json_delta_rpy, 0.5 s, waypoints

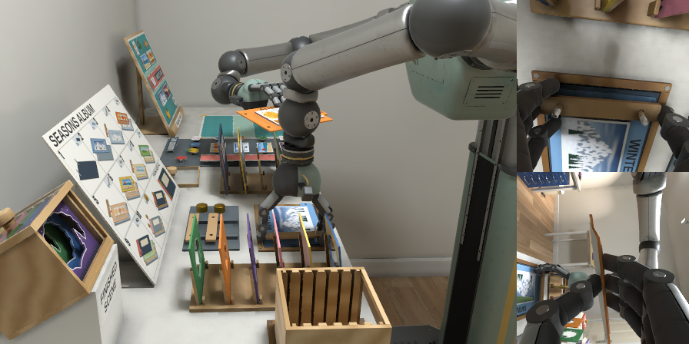R 467 4 214, -54 84 1, 0 -1 100, 0, tips 0 -8 144, 23 5 146, 0 6 146, -23 6 146. L 474 266 21, 0 1 -100, 100 -2 0, 115, tips 0 65 145, 23 -52 147, 0 -68 145, -23 -52 148. Base. Camera 628 1124 471, -9 -93 -35, -100 9 1

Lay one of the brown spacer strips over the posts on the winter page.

{"right": {"position": {"x": 0.0, "y": 0.1, "z": 0.0}, "rotation": {"roll": 0.1, "pitch": 0.0, "yaw": 0.0}, "thumb": {"thumb_x": 0.0, "thumb_y": 27.1, "thumb_z": -17.0}, "index": {"index_x": 0.0, "index_y": -19.9, "index_z": -11.0}, "middle": {"middle_x": 0.0, "middle_y": -16.3, "middle_z": -8.7}, "ring": {"ring_x": 0.0, "ring_y": -18.9, "ring_z": -10.0}}, "left": {"position": {"x": -0.3, "y": 0.2, "z": 7.8}, "rotation": {"roll": 0.0, "pitch": -0.1, "yaw": 0.0}, "grip": 0.96, "thumb": {"thumb_x": 0.0, "thumb_y": 3.6, "thumb_z": -0.2}, "index": {"index_x": 0.0, "index_y": -4.1, "index_z": 0.0}, "middle": {"middle_x": 0.0, "middle_y": -4.2, "middle_z": 0.1}, "ring": {"ring_x": 0.0, "ring_y": -4.0, "ring_z": 0.1}}}
